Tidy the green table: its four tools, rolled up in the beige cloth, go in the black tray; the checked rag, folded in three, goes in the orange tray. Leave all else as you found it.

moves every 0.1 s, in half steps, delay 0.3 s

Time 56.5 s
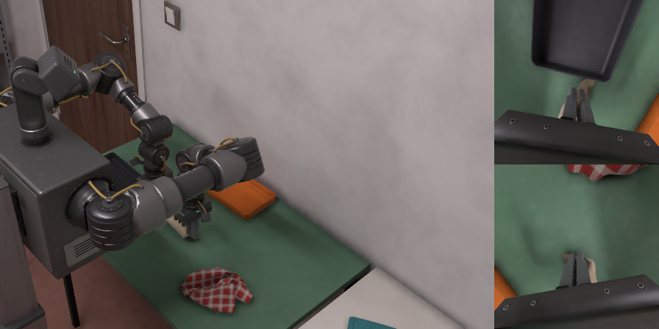C537 R470836601500600500427500432003e504731563 L438836634500600500573500568004e399734669

R500446500 L500446498
R500478500
R500498500 L500498500
hold
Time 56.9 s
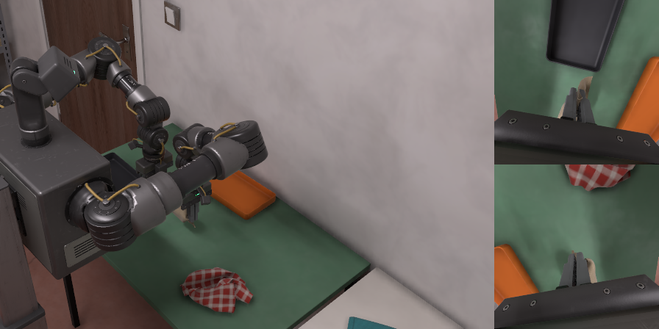C537 R470820601500600500427501432003e504719561 L438820634500600500573500569004e397723670

hold
hold
hold
B499500501
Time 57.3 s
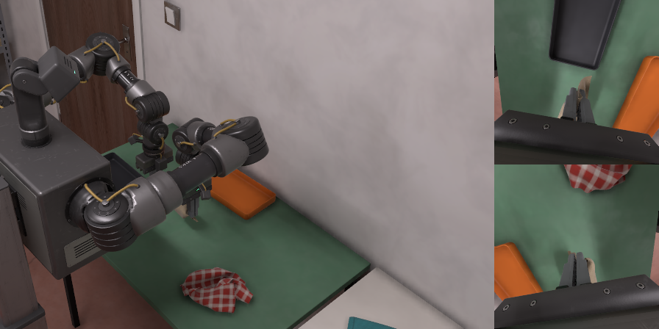C537 R470819601500600500427500432003e504719561 L438819635500600500573500568004e397723670

B499500503
B499500503
B499500504
B498500504
